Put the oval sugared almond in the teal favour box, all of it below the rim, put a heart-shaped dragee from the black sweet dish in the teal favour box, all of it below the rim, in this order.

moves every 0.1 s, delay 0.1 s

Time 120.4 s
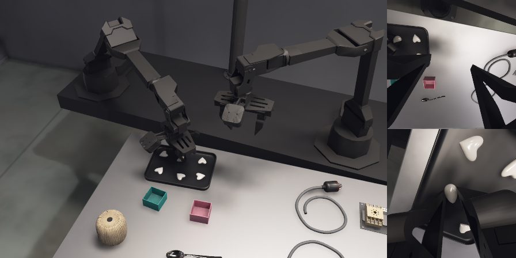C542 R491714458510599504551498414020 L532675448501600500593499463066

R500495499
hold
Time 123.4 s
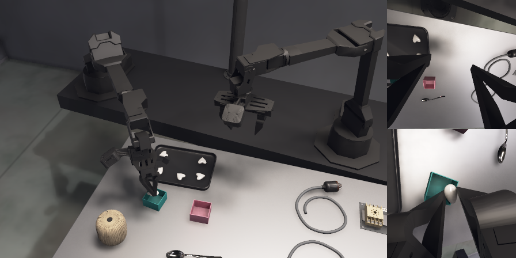C542 R472705416517591462518460410019 L532675448501600500593499463066

R502503497
R503510497498499499500
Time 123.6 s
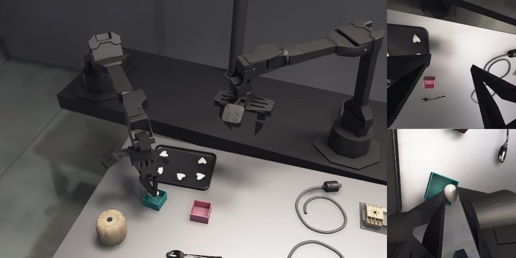C542 R472705415517591462518460410019 L532675448501600500593499463066

R504515498
R504512499
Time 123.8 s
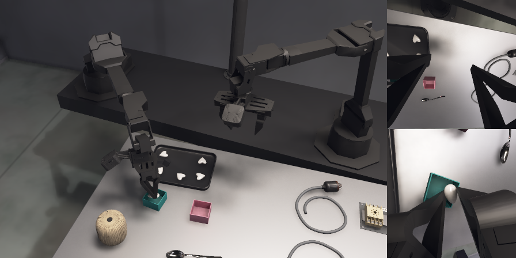C542 R472708415517591462518459410019 L532675448501600500593499463066

R504507500
hold
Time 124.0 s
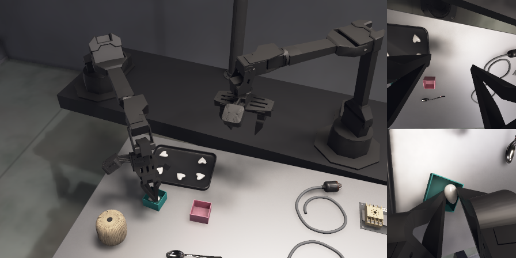C542 R472710415517591462518459410019 L532675448501600500593499463066

hold
hold
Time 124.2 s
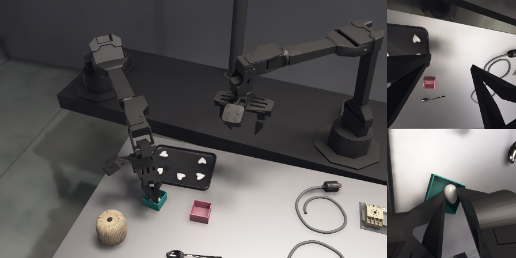C542 R473711415517591462518459411019 L532675448501600500593499463066

hold
R501482497497500499500
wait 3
R502482496497500499510
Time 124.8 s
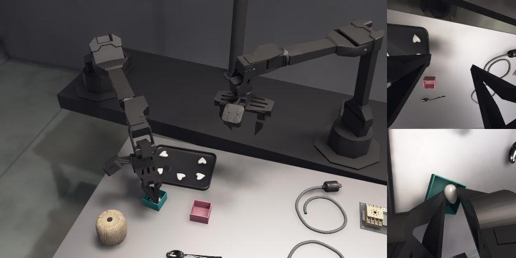C542 R473711415517591462518459410019 L532675448501600500593499463066

R502482496497500499503
hold
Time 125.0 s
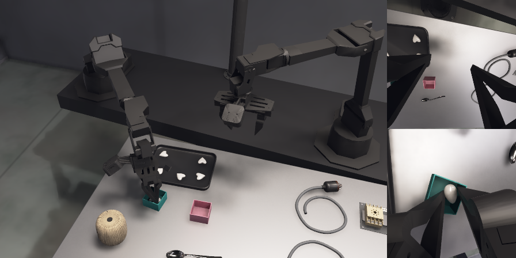C542 R473711415517591462518459410028 L532675448501600500593499463066

hold
hold
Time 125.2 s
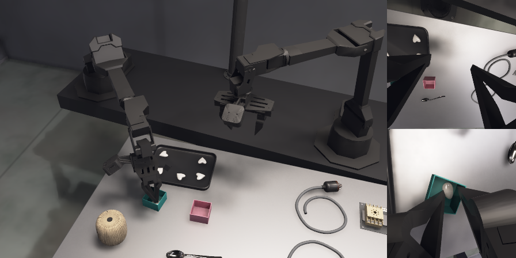C542 R473711415517591462518459410022 L532675448501600500593499463066

hold
R503472495495500498500
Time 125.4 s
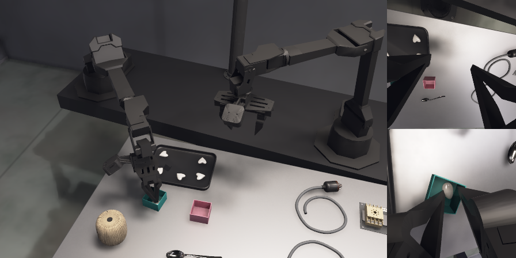C542 R473711415517591462518459410022 L532675448501600500593499463066

R504461494493499497500
R503455494
R503450495492499498500
R502445499493498500500
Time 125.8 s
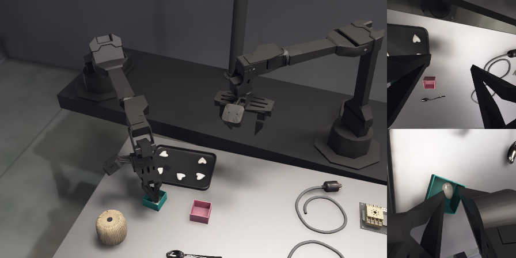C542 R473710415517591462519459411022 L532675448501600500593499463066

R501441503495495502500
R500440512497490505500
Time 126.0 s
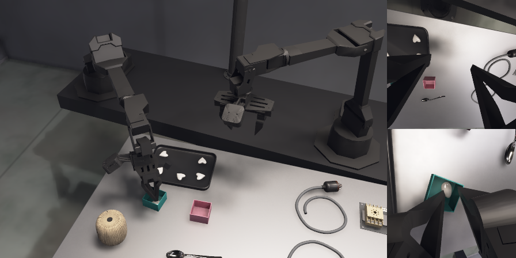C542 R473708415517591462519459411022 L532675448501600500593499463066

R500440521499486507500
R500444530500483509500
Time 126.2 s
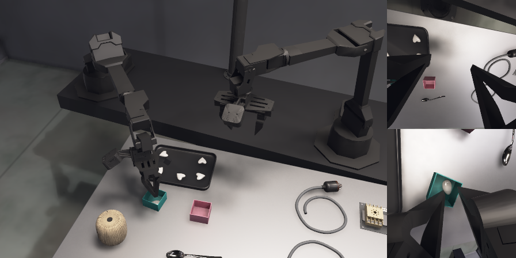C542 R472704418515593465526462411022 L532675448501600500593499463066

R500451538501482510500
R500461543502482511500
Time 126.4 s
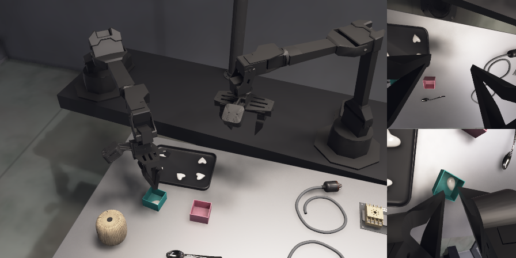C542 R472701421513594467533465413022 L532675448501600500593499463066

R501470545502482511513
R501481543503481512500
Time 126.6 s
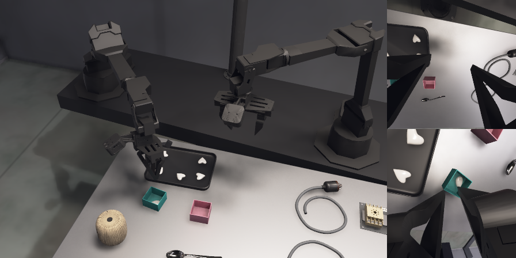C542 R472698429509596473547472416025 L532675448501600500593499463066

R502491539503481512500
R502498532503481512500
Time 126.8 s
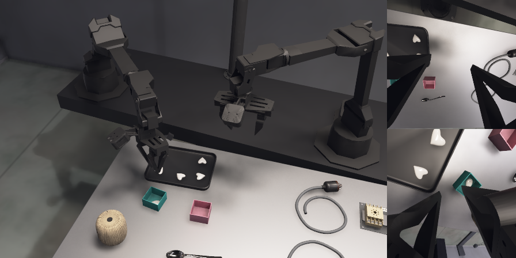C542 R472699436504597477557479420035 L532675448501600500593499463066

R503502524503481511500
R504501514502482510500
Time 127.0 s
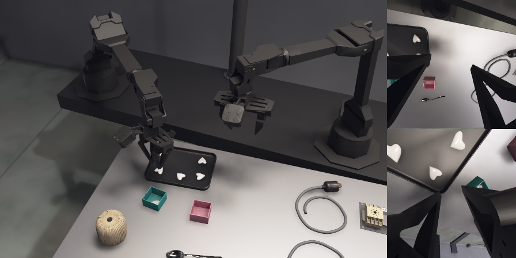C542 R472703441499598482566487426035 L532675448501600500593499463066

R503502506502483509500
R501506504503488508500
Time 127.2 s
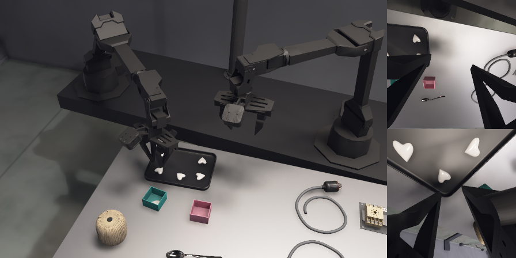C542 R473704443496598483574492433035 L532675448501600500593499463066

R499509503503493506500
R499504502
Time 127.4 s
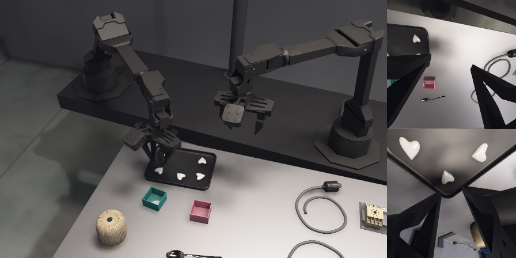C542 R472706444492599485578497438035 L532675448501600500593499463066

hold
hold
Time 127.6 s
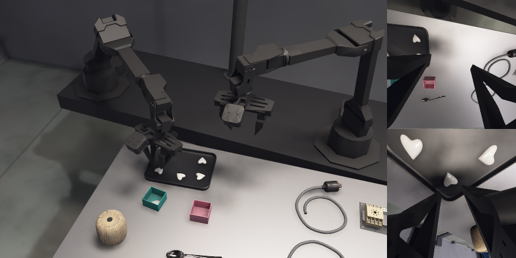C542 R472708444491599487579499439035 L532675448501600500593499463066

R501501499
R502507499
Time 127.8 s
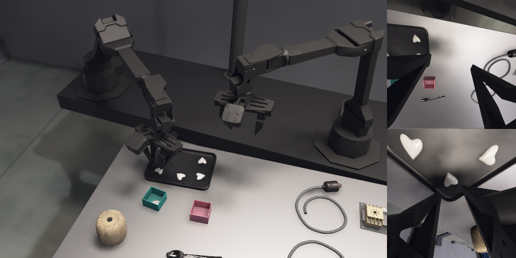C542 R472708444491599487579499439035 L532675448501600500593499463066

R502514499498499499500
R502517500
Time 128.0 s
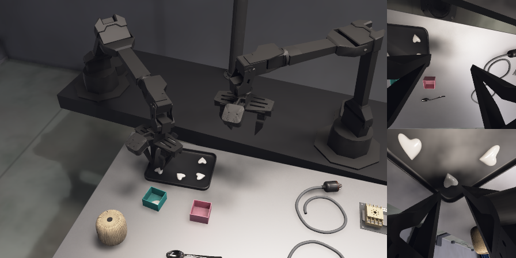C542 R472709444491599487579499439035 L532675448501600500593499463066

R502513501
R501508501
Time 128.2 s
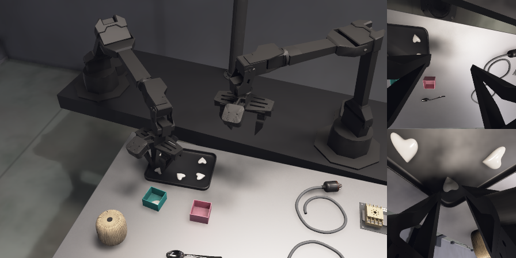C542 R472713445491599486579498439035 L532675448501600500593499463066

hold
R501499499499500500500
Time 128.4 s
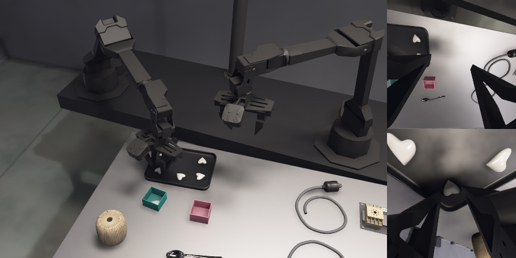C542 R472714445491599486579498439035 L532675448501600500593499463066

hold
R501497499499500500488
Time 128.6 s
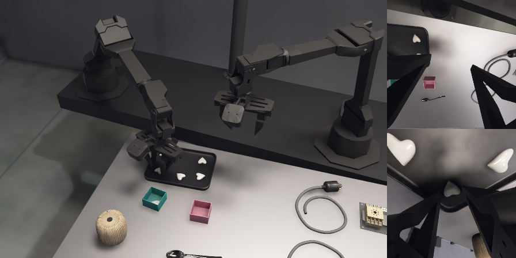C542 R472715445491599486579498439035 L532675448501600500593499463066

hold
hold
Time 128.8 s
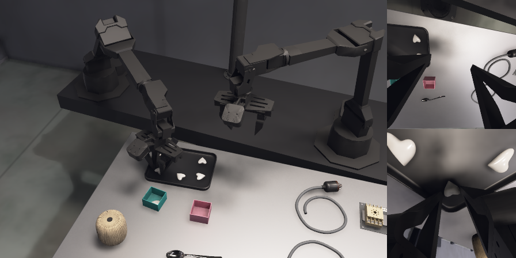C542 R472715445491599486579498439025 L532675448501600500593499463066

hold
hold
